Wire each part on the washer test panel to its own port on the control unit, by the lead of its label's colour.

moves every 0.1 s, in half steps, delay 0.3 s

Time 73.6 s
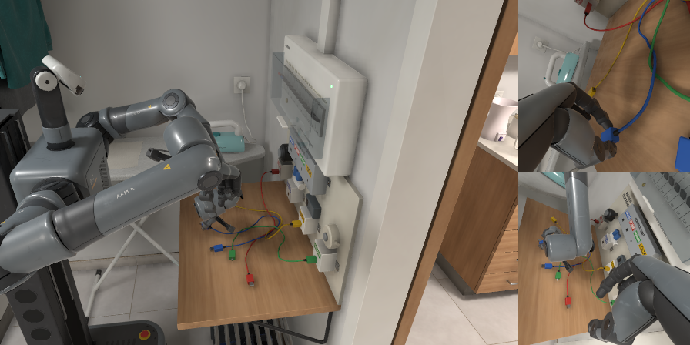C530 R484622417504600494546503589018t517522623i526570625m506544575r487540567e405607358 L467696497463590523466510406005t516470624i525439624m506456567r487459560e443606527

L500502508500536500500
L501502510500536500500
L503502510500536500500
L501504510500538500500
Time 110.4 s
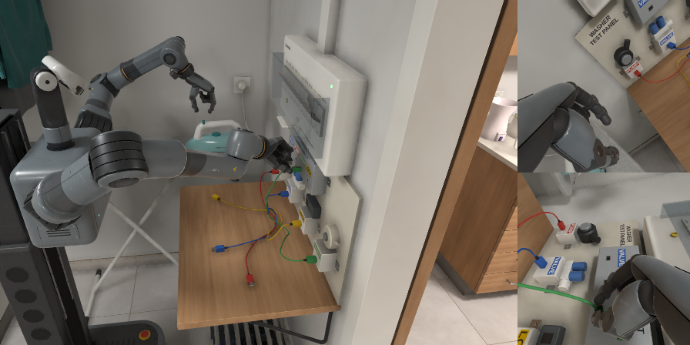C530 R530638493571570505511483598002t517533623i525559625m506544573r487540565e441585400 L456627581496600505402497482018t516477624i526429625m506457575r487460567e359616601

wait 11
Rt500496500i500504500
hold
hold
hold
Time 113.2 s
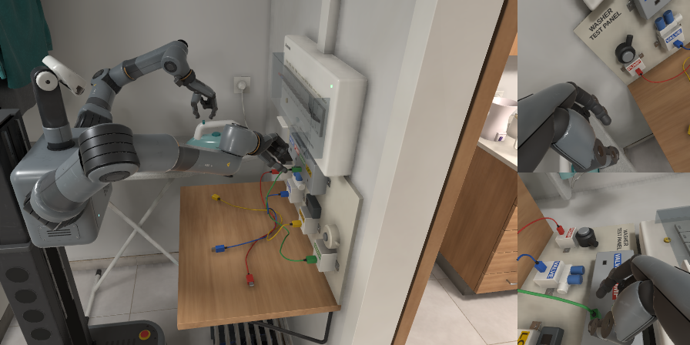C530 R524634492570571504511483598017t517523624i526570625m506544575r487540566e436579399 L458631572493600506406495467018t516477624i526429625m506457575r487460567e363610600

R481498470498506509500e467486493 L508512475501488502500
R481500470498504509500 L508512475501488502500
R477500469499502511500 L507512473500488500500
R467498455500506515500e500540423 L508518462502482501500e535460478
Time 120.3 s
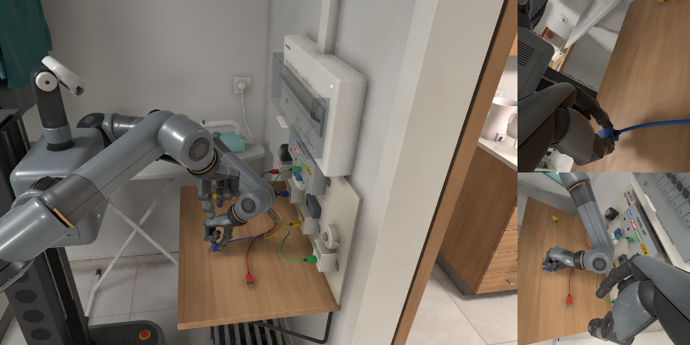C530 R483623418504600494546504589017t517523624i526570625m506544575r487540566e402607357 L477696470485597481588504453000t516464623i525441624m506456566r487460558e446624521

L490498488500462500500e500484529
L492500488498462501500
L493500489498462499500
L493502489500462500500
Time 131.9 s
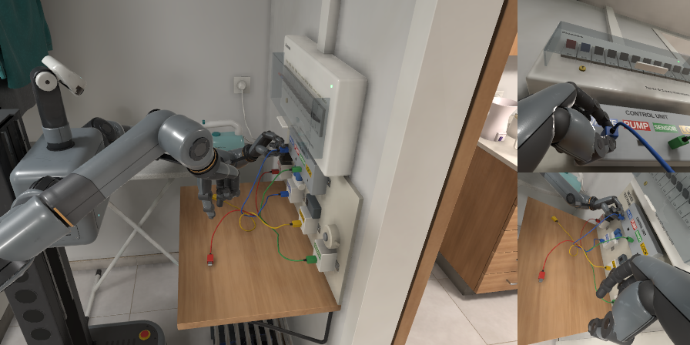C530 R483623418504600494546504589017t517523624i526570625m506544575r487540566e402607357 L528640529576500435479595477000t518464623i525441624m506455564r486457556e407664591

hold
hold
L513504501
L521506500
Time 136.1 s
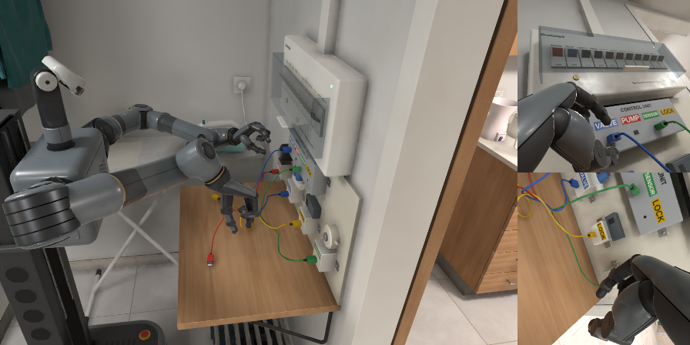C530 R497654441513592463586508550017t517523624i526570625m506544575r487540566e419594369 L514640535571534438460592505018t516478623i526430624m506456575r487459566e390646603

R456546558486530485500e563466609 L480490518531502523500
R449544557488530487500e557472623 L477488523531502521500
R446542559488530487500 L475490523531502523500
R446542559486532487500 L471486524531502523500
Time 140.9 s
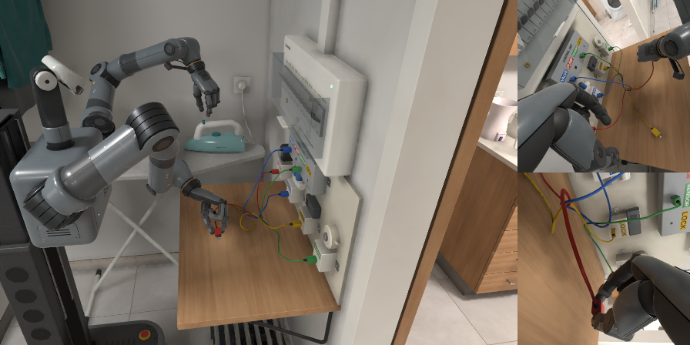C530 R478682475518576438598482506004t515531624i525560625m506544568r487540560e447586439 L460622567502600507428497569018t516478623i526430624m506456575r487459566e363606599

R530442533501464496500t504522493i498479491r500501498
R532444533501464496500t505524491i498477489m500501498r500501499
R534446534501466496500t506525491i498476489r500501499
R535448536503466497500
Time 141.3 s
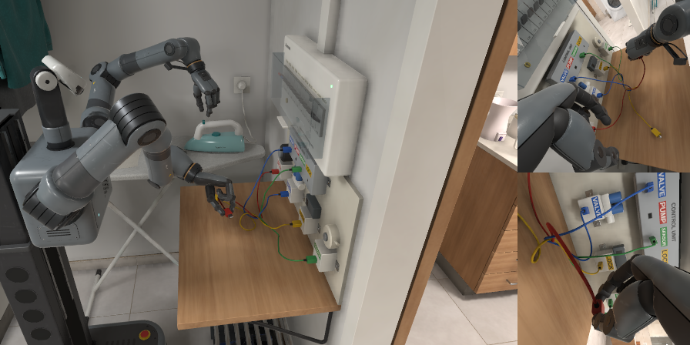C530 R485669482537576446592479532004t515532623i525559625m506544565r487542558e442579431 L460623567502600507428497569018t516478623i526430624m506456575r487459566e363606599

R535448536503464497500t508524491e488492458
R537448536501464496500e489494460
R537448536501464496500e493500460
R537448536503464495500e498504461
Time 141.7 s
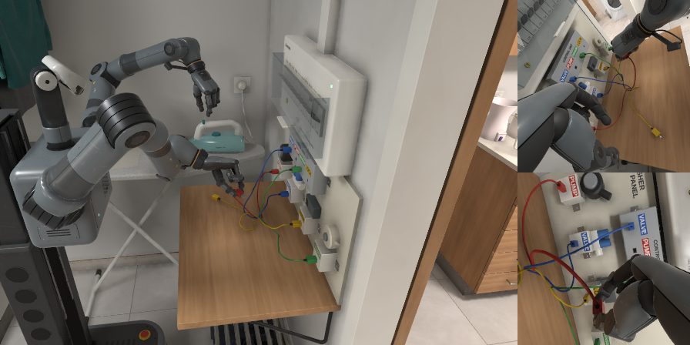C530 R493657491551575459580476555003t514532623i525559625m506545563r486543556e439576422 L460622567502600507428497569018t516478623i526430624m506456575r487459566e363606599

R537448536503464497500e499506465
R539448535503464497500e502510468
R539448535503464495500e503512474
R539450535501464496500
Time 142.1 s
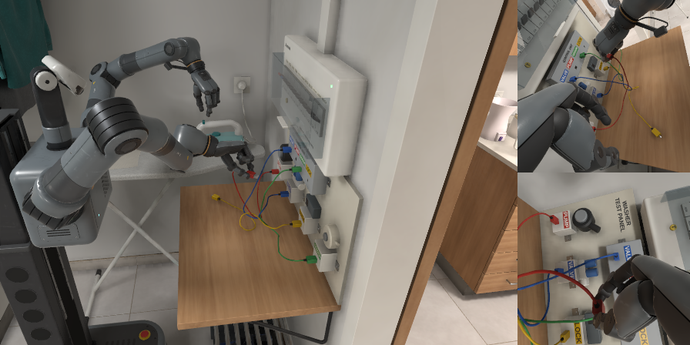C530 R501645499563573475561473575003t514532623i525559625m506545563r486543556e437575414 L460622567502600507428497569018t516478623i526430624m506456575r487459566e363606599

R539452535501464498500
R540454533503464497500
R546472525503466497500
R551494513501472498500
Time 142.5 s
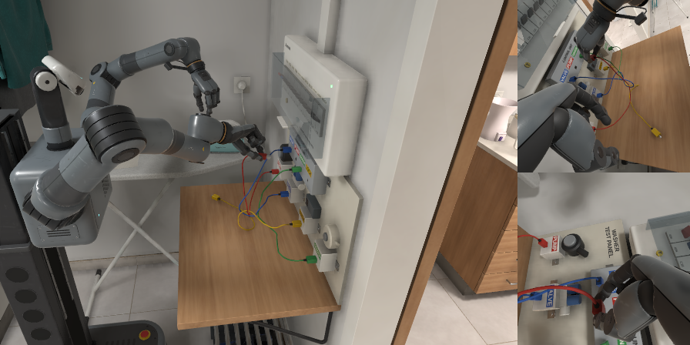C530 R510634508570572494537471588003t514532623i525559625m506545563r486543556e438577409 L460622567502600507428497569018t516478623i526430624m506456575r487459566e363606599

R535502505502484499500
R511502501502494499500t509524491i498475488
Rt508521492i498478490
Rt508514496i499485494
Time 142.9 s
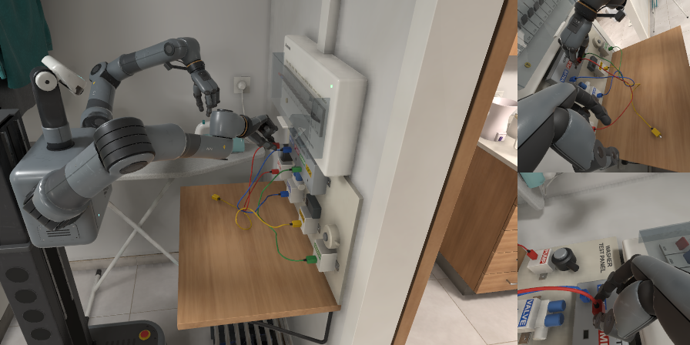C530 R520629513571570511516470594003t514532623i525559625m506545563r486543556e442582407 L460622567502600507428497569018t516478623i526430624m506456575r487459566e363606599

Rt507511497i499488496
hold
Rt504512497i499488496
R502500499t502512497
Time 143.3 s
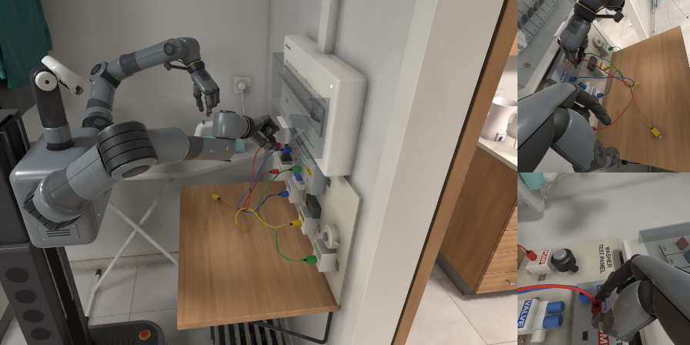C530 R520629513571570512515469594005t517531623i525560625m506545563r486543556e443583407 L460622567502600507428497569018t516478623i526430624m506456575r487459566e363606599

hold
hold
hold
R511514495494492500500
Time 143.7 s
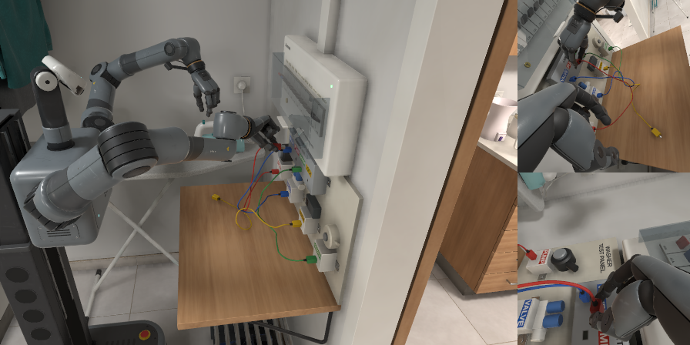C530 R520629513571570512515469594005t519531624i525560625m506545563r486543556e443584407 L460622567502600507428497569018t516478623i526430624m506456575r487459566e363606599

R520526488487484499500
R525530485485480500500
R525528485485480500500
R522526488487482499500
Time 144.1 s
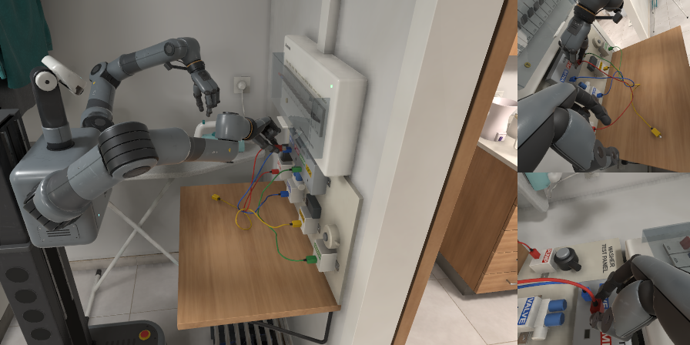C530 R522631512570570513511472595005t518531624i525560625m506545563r486543556e444584407 L460622567502600507428497569018t516478623i526430624m506456575r487459566e363606599

R518520489489486499500t501512496
R509512493494492500500
hold
R500500500
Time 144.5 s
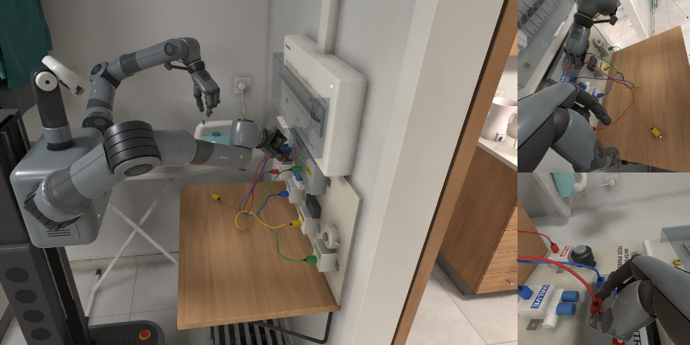C530 R527637510569571515497482598005t518531624i525560625m506545563r486543556e445584409 L460622567502600507428497569018t516478623i526430624m506456575r487459566e363606599

hold
hold
R499500498505502496500
R501500498513504494500
R505500495
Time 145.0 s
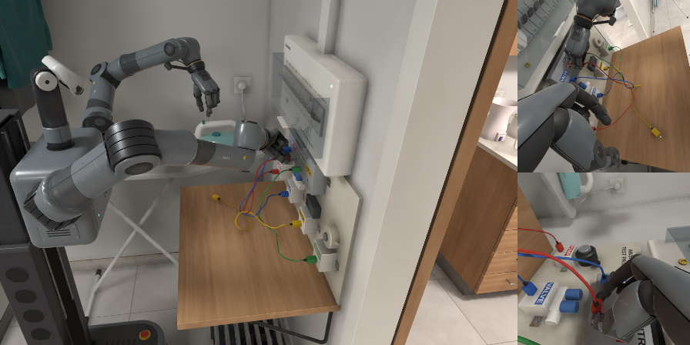C530 R528638509569571516495483598005t517531623i525560625m506545563r486543556e445584410 L460622567502600507428497569018t516478623i526430624m506456575r487459566e363606599

R507498496504502499500
R505498503502500499500
R505500505
R509500502
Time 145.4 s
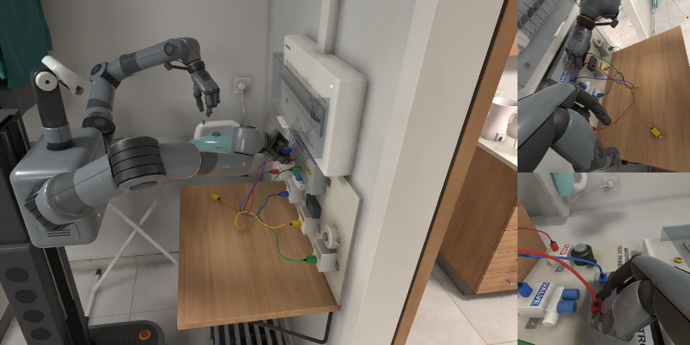C530 R528638509571568518496478598005t517531623i525560625m506545563r486543556e448590405 L460622567502600507428497569018t516478623i526430624m506456575r487459566e363606599

R510500499
R510502499
R510502499
hold
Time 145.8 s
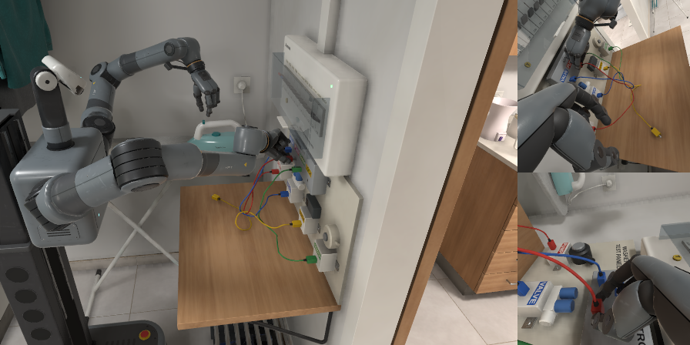C530 R530638509571568519496477597005t517531623i525560625m506545563r486543556e448591406 L460622567502600507428497569018t516478623i526430624m506456575r487459566e363606599

Rt502512497i499487495
Rt503515496i499484494
Rt503518494i499482492
Rt503521493i498480491
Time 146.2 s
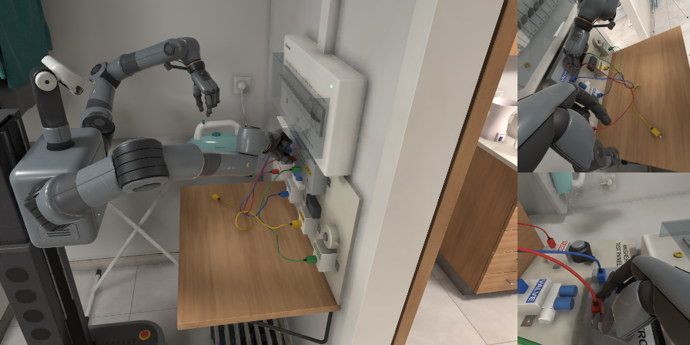C530 R531638509571568519496477597005t517531623i525560625m506545563r486543556e449591406 L460622567502600507428497569018t516478623i526430624m506456575r487459566e363606599

R506500500t503524491i498476489
R512502499t504525491i498476489
R520504499
R525506499
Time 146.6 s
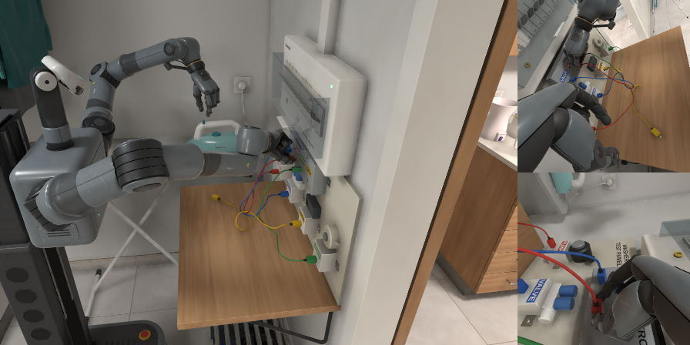C530 R531638509571568519496477597004t516531623i525559625m506545563r486543556e449591406 L460622567502600507428497569018t516478623i526430624m506456575r487459566e363606599

R528506496
R526506497
R524508496
hold
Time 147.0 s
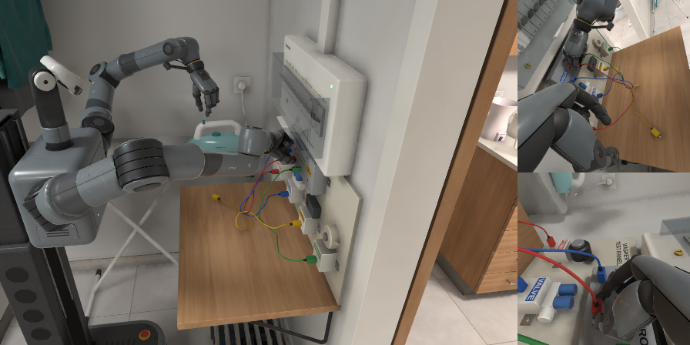C530 R533638509571568519496477597004t516532623i525559625m506545563r486543556e450592408 L459622567502600507428497569018t516478623i526430624m506456575r487459566e363606599

R520506497
R512502499
R502500501
R502500499
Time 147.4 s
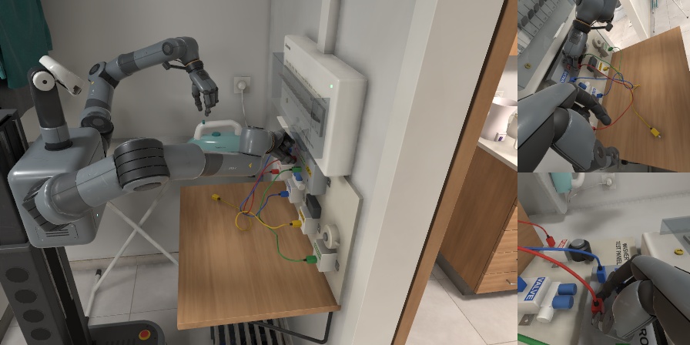C530 R533638509570568519495477597004t516532623i525559625m506545563r486543556e450592408 L459622567502600507428497569018t516478623i526430624m506456575r487459566e363606599

R502498499
hold
hold
Rt502513496i499487495
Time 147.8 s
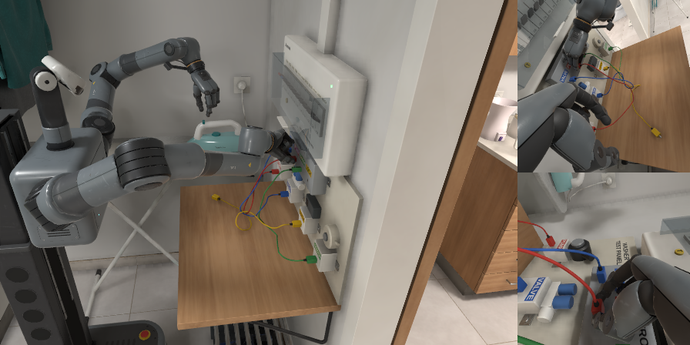C530 R533638509571568519496477597004t516532623i525559625m506545563r486543556e449591407 L460622567502600507428497569018t516478623i526430624m506456575r487459566e363606599

Rt500501500i500499500
Rt500499500i500501500
Rt500499500i500502500
Rt500498500i500502500
Rt500498500i500502500
R500500500t501492500i501509500m500499504r500499504 L500498500
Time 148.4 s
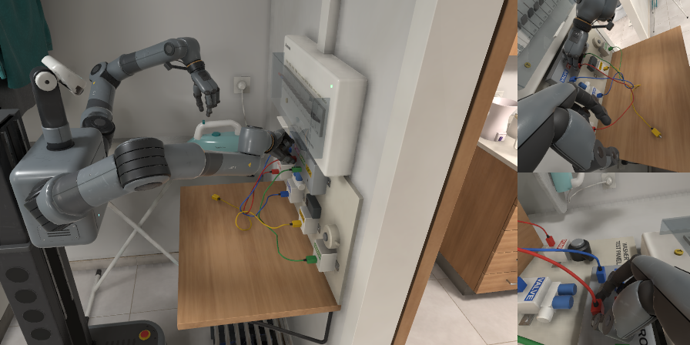C530 R533638509571568519496477597007t516530623i525561625m506545563r486543556e449591407 L460622567502600507428497569018t516478623i526430624m506456575r487459566e363606599

Rt501494500i501507500m500498507r500499505
Rm500499508r500499505
Rm500500507r500499506
Rr500499505
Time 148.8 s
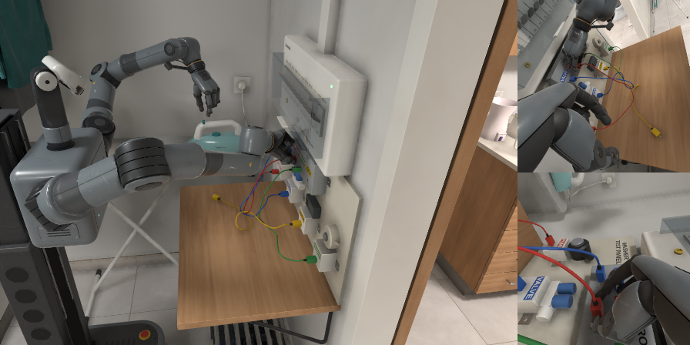C530 R533638509571568519496477597014t516525623i525567625m506544565r487542558e449591407 L460622567502600507428497569018t516478623i526430624m506456575r487459566e363606599

Rm500500503r500499504
hold
Rr500500501
R489492499 L501510496502492499500
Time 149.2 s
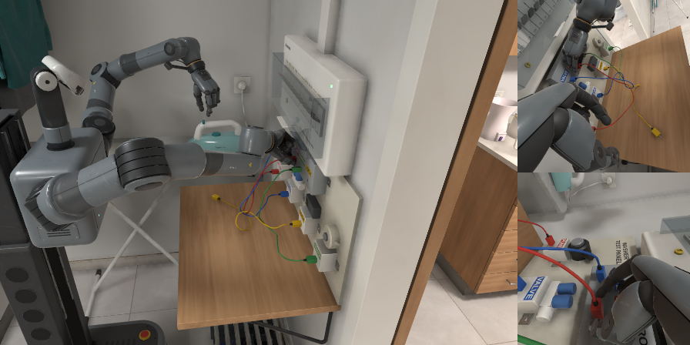C530 R533638509571568519496477597017t517523623i526570625m506544574r487540565e449591408 L460622567502600507428497569018t516478623i526430624m506456575r487459566e363606599

R472478495 L506528490504476501500
R454464490499502504500 L506540484506466500500
R436456485499506511500 L505542482508464498500
R422460474498510515500 L506542484508462498500
R412476460497510518500 L506542486508462498500
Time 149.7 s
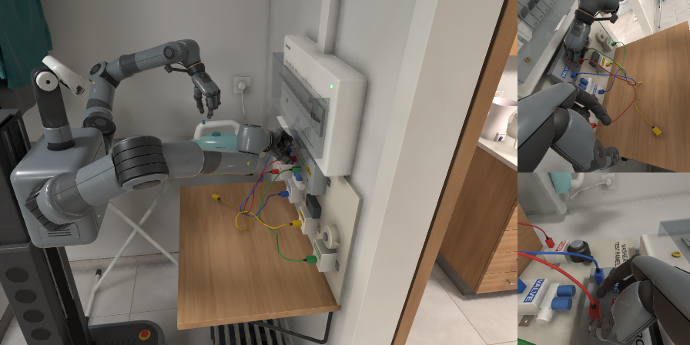C530 R531636509571568519496477597017t517523623i526570625m506543574r487540566e448589406 L461625566501600508422495563018t516478623i526430624m506456575r487459566e362605598

R427492460498508515500 L506536486508470498500
R457498470499506511500 L505522488504482499500
R476502482498504507500 L506512492502490499500
R482502488497502505500 L506510498502492499500
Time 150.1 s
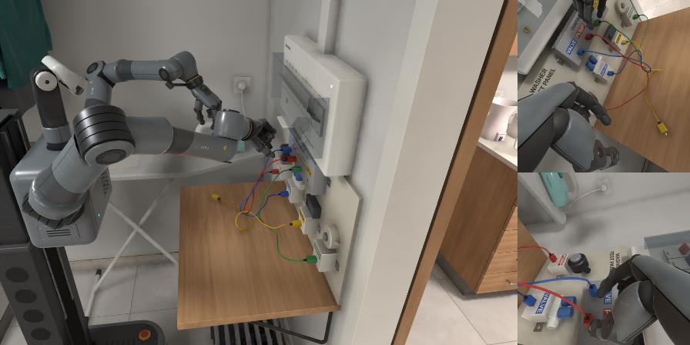C530 R514629503565575514504478598017t517523623i526570625m506543574r487540566e432574404 L462635563498599514408493538018t516478623i526430624m506456575r487459566e360605597

R480500489499502504500 L502510499502492499500
R478498487499502504500 L501510496502490499500
R480498487499502504500 L500508494502490499500
R482494488499502504500 L501508496502492499500
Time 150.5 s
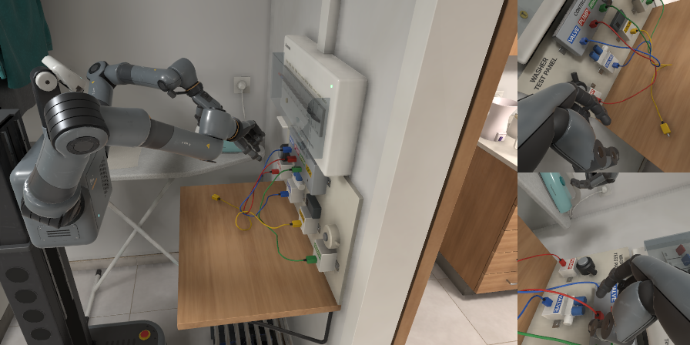C530 R506629498561579512508479598017t517523623i526570625m506544574r487540566e424569402 L464638561497599516404493528018t516478623i526430624m506456575r487459566e361605598

R480496489499502504500e465480508 L503510497502492499500
R481496483499504504500e469488494 L503512497502490499500
R475502476498504507500e482502472 L501514496502488499500
R469504471496504509500e492516457 L502516493502488499500
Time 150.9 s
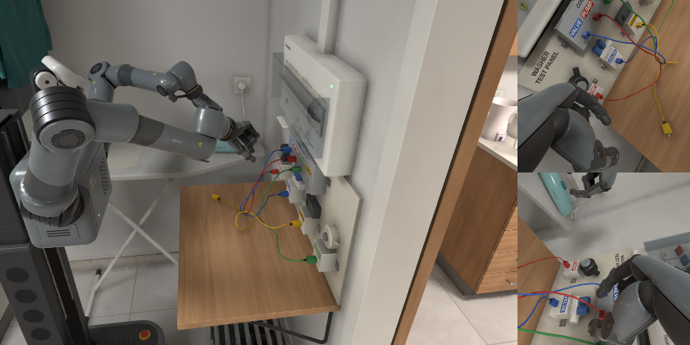C530 R502628496558580511510480597017t517523623i526570625m506544574r487540566e418566402 L464640560496598517402493521018t516478623i526430624m506456575r487459566e362606598

R471504471498504509500e497524451 L504516493502488499500
R476498471498504507500e497526451 L504514493504488501500
R474498472498504507500e496530449 L504516493504486501500
R463496450499508511500e495552422 L506526492504478499500
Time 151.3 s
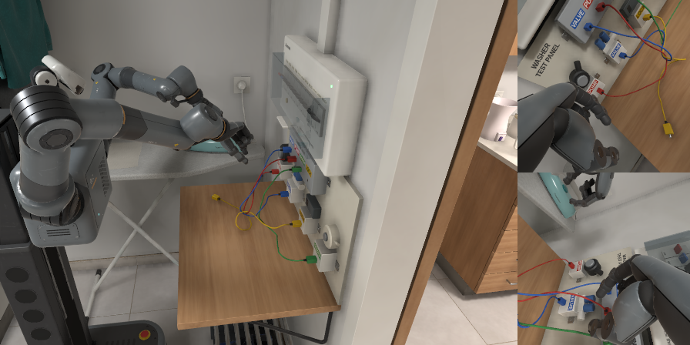C530 R496628491555583509513481597017t517523623i526570625m506544574r487540566e414566397 L464644560495598518401493512018t516478623i526430624m506456575r487459566e365607599

R452492424498510517500e488580397 L507538488506468498500
R451492406497510519500e482596397 L509542481508464500500e570542512
R457492398497510519500e476600411 L511542478510462499500
R460492399497510519500e468596428 L510542483510462499500
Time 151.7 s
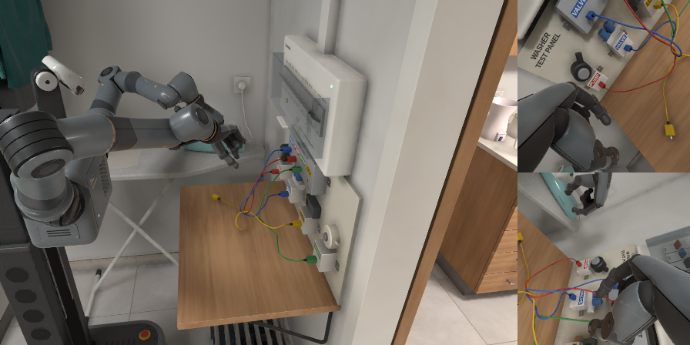C530 R490628483550586506518483597017t517523623i526570625m506544574r487540566e413574383 L465648559492598520400492499018t516478623i526430624m506456575r487459566e371610601

R460492401497510519500 L508546485508462500500
R458492402497512519500 L509544487508462498500
R460492401497512519500 L508542485508464498500
R464492398496512522500 L510544483508464500500e568532477
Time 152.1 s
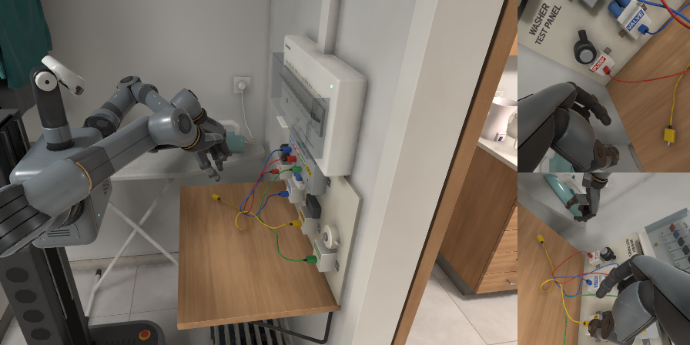C530 R479626461538592502527487595017t517523623i526570625m506544574r487540566e408596363 L467657555487597523405494471018t516478623i526430624m506456575r487459566e387620603

R474490397496512522500 L510544483508464500500e562514475
R509490406496512522500 L510544485508462500500e557500474
R548492416496512524500 L511544487508462500500e552478471
R573494434496512522500 L509546489508464500500e549462466
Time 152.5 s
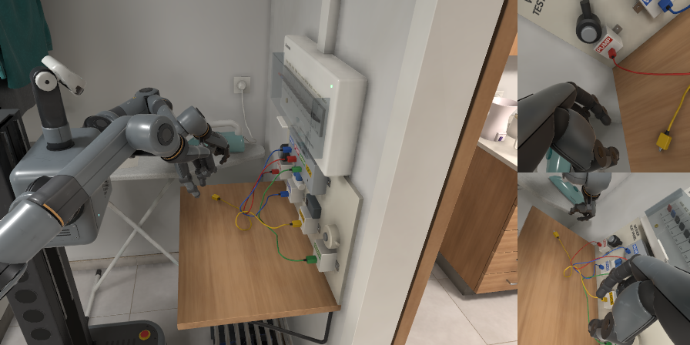C530 R470625440525597498536493593017t517523623i526570625m506544574r487540566e398613355 L469667552481595523417497445018t516478623i526430624m506456575r487459566e402629599

R578496454497510518500 L508544492508464498500e546462463
R551496475498506509500 L505544496508462498500e540470466
R518498491 L500544500508462498500e537480467
L496540501506464498500e531490471
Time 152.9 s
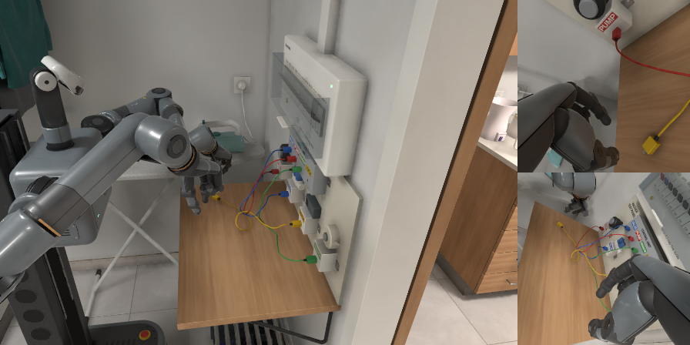C530 R477623421508600495544501590017t517523623i526570625m506544574r487540566e399612356 L471677548474594522436501423018t516478623i526430624m506456575r487459566e414625593

L496536501506470498500e527498476
R499500502500500500500 L498524501504482499500e517502485
Le505498495
hold
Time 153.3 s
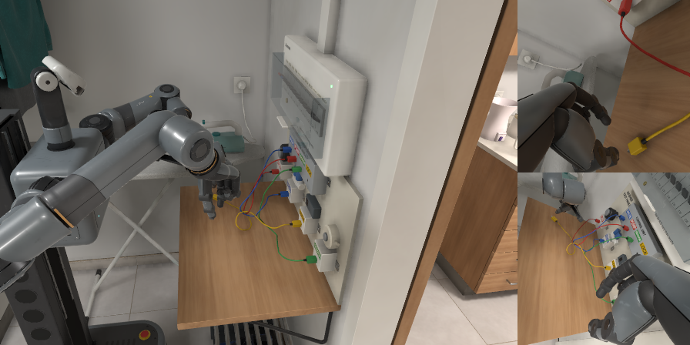C530 R484623418504600494546503589017t517523623i526570625m506544574r487540566e402607357 L471687548469593519460506409018t516478623i526430624m506456575r487459566e423621585

L498498501500500500500
hold
hold
L502502499
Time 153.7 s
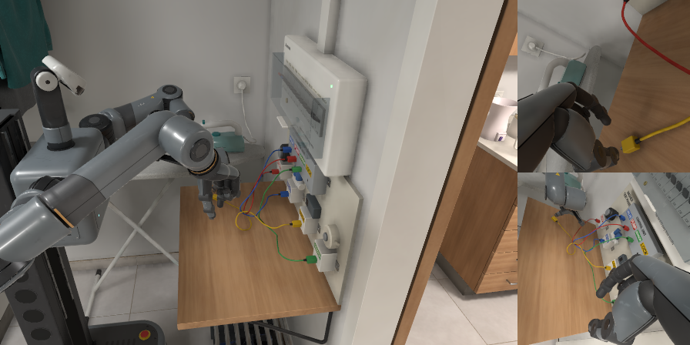C530 R484623418504600494546503589017t517523623i526570625m506544574r487540566e402607357 L471690548468593519468508406018t516478623i526430624m506456575r487459566e425620583

hold
R498498501
hold
hold
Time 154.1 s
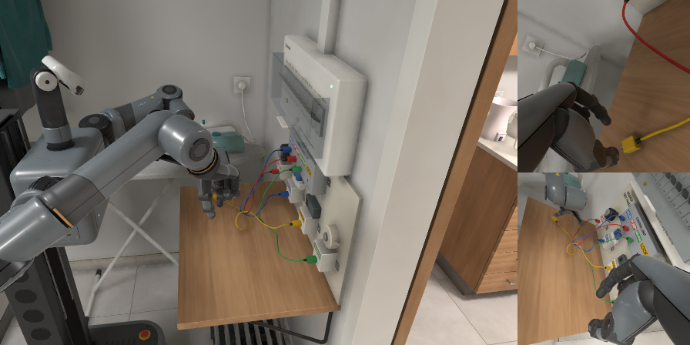C530 R484623418504600494546503589017t517523623i526570625m506544574r487540566e402607357 L471690548468593519468508406018t516478623i526430624m506456575r487459566e425621583

hold
L494524500e503500497
L490544501500498500500e508498492
L492546502e509492489
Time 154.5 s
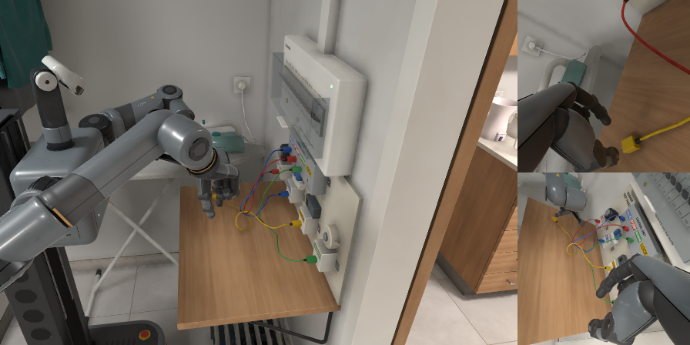C530 R483623418504600494546503589017t517523623i526570625m506544574r487540566e402607357 L471690548468593519468508406018t516478623i526430624m506456575r487459566e425621583

L496536501e509486487
L498526501e508490490
L498520501e506494492
hold
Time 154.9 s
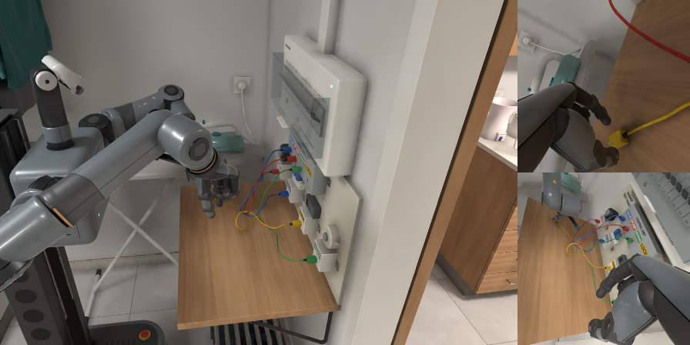C530 R483623418504600494546503589017t517523623i526570625m506544574r487540566e402607357 L470698548468593518469508405018t516478623i526430624m506456575r487459566e426620582

L500504500i500500501
hold
Lt502500501
Lt502495500i500504499
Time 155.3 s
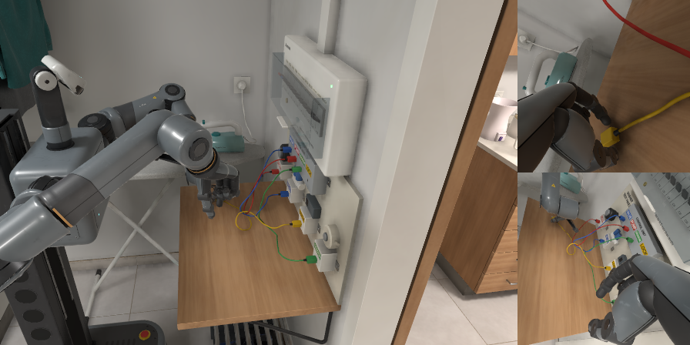C530 R483623418504600494546503589017t517523623i526570625m506544574r487540566e402607357 L470701548468593518469508405018t516478623i526430624m506456575r487459566e428618580

Lt502489498i499510497m500500497r500500497e498516507
Lt502490498i499509498e495526512
Lt501500500i500498501m500500501r500501501e494534514
hold
L499500502t501499500i500500501m500500501r500500502e500498500
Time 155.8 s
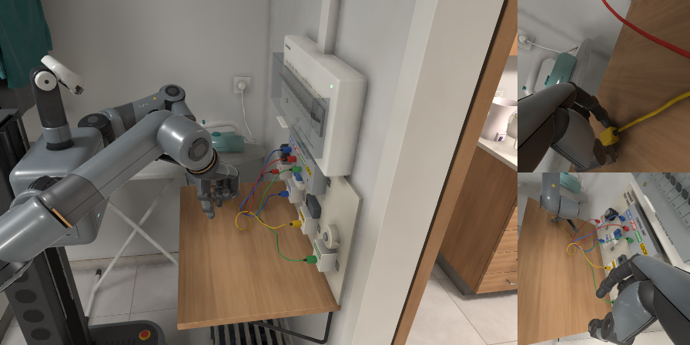C530 R483623418504600494546503589017t517523623i526570625m506544574r487540566e402607357 L470701548468593518469508405009t516472623i525437623m506456573r487459565e428620580

L498500501t501492499i500506499m500500497r500500498e503490495
L500500500t501488498i499511497r500500497
Lt501489498i499510497m500500497r500500497
R500500500 Lt501493499i500508498m500500497r500500497
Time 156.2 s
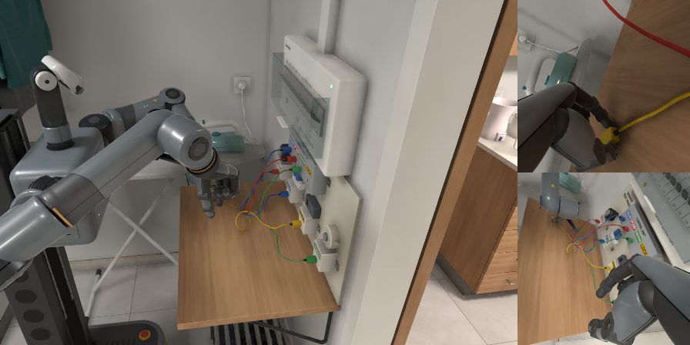C530 R483623418504600494546503589017t517523623i526570625m506544574r487540566e402607357 L470701548468593518469508405009t517472623i525436624m506456574r487460566e427623582

Lt501498500i500504499m500500497r500500497
Li500503499m500500497r500500497
L498492501498506501500m500500497r500500497
L497480503498514501500t501495499i500504499m500500497r500499498
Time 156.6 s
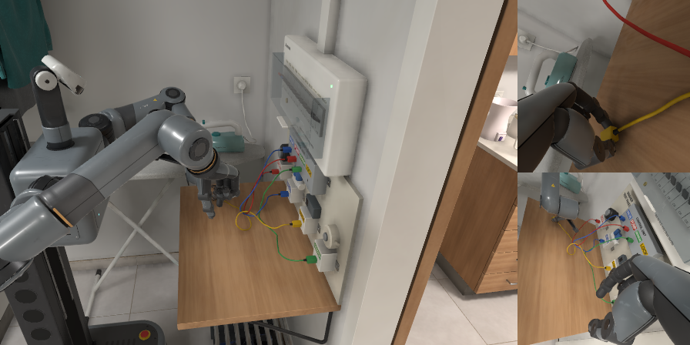C530 R483623418504600494546503589017t517523623i526570625m506544574r487540566e402607357 L470701548468593518469508405004t517468623i525438624m506456570r487460562e427622582

L497478505500524500500m500499498
L495484504500532500500
L495490504500536500500
L495492505500536500500t501495499i500506499r500499499
